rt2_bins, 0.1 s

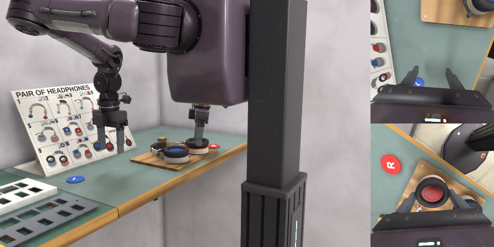R 287 -272 60, 10 7 -99, -60 80 0, 86. L 406 53 87, 0 0 -100, -100 1 0, 70. Base. Camera -394 803 375, 55 -81 -20, -83 -56 -1

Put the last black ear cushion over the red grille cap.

0 128 128 126 128 128 128 77 128 128 128 128 128 128 94 128 128 128
